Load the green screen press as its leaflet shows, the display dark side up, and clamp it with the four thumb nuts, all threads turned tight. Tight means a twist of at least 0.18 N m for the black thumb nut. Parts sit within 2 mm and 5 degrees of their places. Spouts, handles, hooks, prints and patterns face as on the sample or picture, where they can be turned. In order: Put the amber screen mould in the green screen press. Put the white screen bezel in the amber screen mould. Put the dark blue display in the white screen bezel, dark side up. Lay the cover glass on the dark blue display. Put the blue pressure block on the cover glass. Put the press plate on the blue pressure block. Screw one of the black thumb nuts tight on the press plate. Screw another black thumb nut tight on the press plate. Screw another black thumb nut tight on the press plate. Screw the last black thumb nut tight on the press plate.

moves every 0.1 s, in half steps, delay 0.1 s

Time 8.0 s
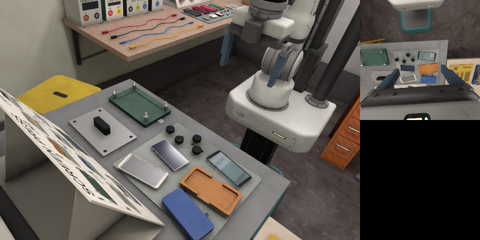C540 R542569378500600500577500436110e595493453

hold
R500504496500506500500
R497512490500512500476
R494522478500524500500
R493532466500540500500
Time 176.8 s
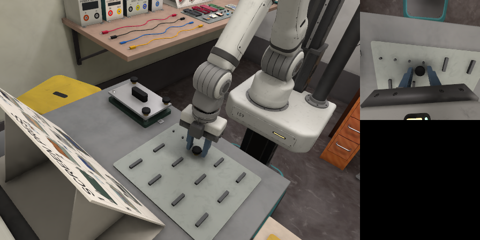C540 R524633377500600500586500449037e565504422

hold
hold
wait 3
R500494500
R500488500
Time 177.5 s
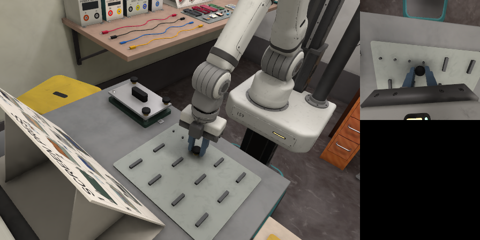C540 R524633377501600500586499449025e565504422

R500484502
R498480502
R493474507500494500500
R485470513500486500500
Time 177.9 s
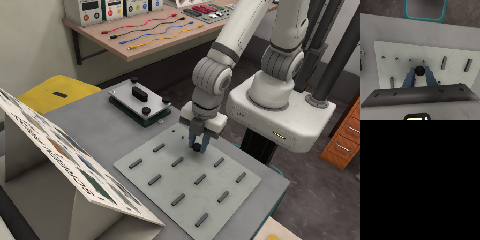C540 R523629377501600500586500449025e566503424

R470466525500474500500
R457466536500462500500
R442468547500452502500
R431470558500442502500
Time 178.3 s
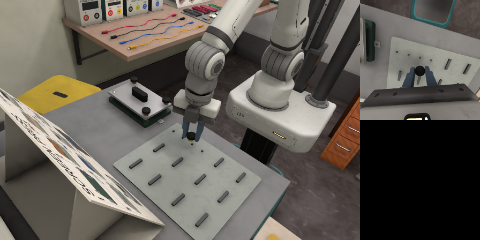C540 R517622382501600500594499466025e567501429

R423472565502434500500
R420476567502430500500
R420482567500430502500
R418488567500428502500
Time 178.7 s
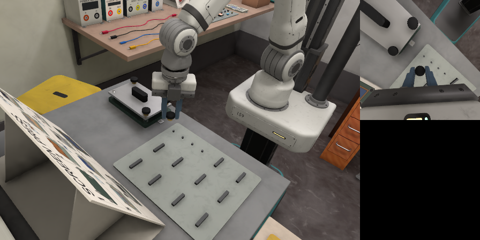C540 R501616396501600500599499513025e563501435

R418492567500428500500
R418498569502428500500
R418502569502428502500
R418506567500428502500
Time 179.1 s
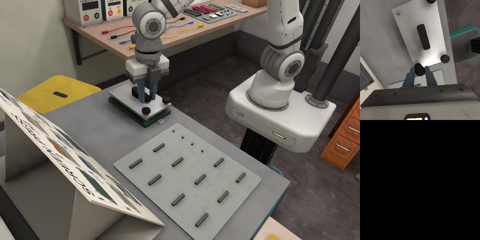C540 R483614410501600500578499562025e554503439

R419510565500430502500
R425512561500434500500
R436512552500444500500
R447512543500454502500
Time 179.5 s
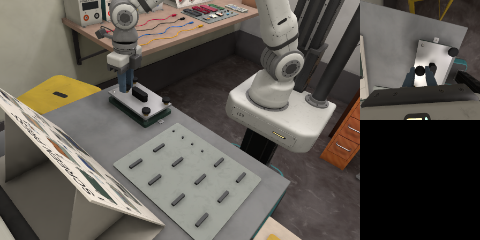C540 R465616424501600500536500593025e542509443

R463512533500466502500
R474512522500476500500
R483510514500486500500
R493508507500492502500
